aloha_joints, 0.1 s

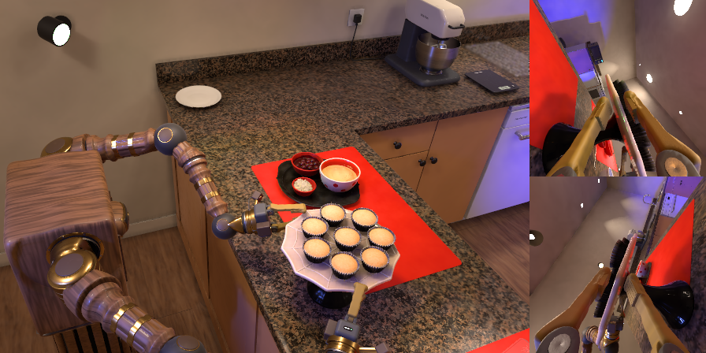R joints 102 64 55 52 42 -68 -24, 613 -477 1078, 67 70 23, 16 16 -97, 24. L joints 109 -16 56 76 2 71 40, 605 -194 1077, 92 -33 22, -21 8 98, 22. Torso joints 324. Camera 132 -1004 1918, 32 72 -61, 93 -37 5
[1.906, -0.278, 0.975, 1.326, 0.033, 1.235, 0.696, 0.22, 1.773, 1.117, 0.965, 0.914, 0.731, -1.191, -0.427, 0.24, 0.324]

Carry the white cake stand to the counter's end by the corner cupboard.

[1.860, -0.290, 1.010, 1.252, 0.001, 1.189, 0.656, 0.22, 1.779, 1.113, 0.970, 0.949, 0.736, -1.159, -0.445, 0.21, 0.324]
